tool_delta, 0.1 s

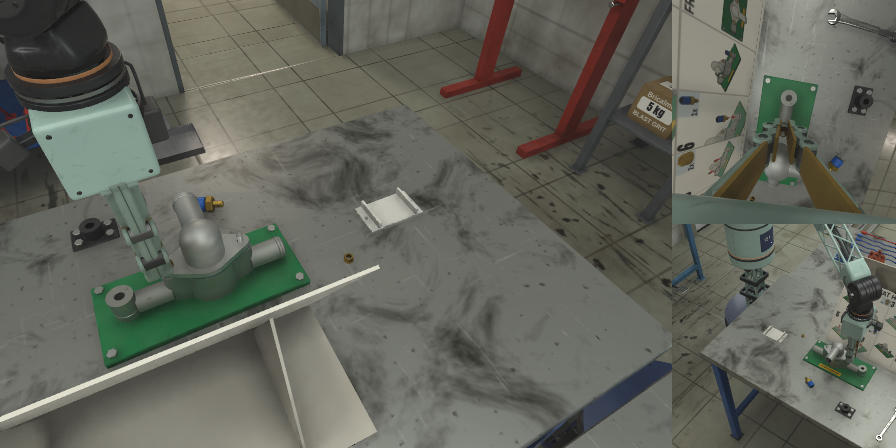R -223 441 352, 0 100 0, -50 1 86, 12. Camera 538, 1 73 68, 100 -2 0

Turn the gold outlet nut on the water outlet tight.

R499504501499499543488
